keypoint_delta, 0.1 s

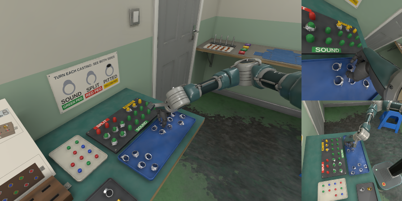R 59 530 618, 0 100 -1, -32 1 95, 18, tips 15 24 125, 16 70 125, 7 43 74, -9 40 65, -22 39 59. Base. Camera 550, 1 55 84, 100 -1 0

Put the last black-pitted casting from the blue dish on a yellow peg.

R500500500497500504500500496t500503500i500499500m500500500r500500500l500500500 B500500500
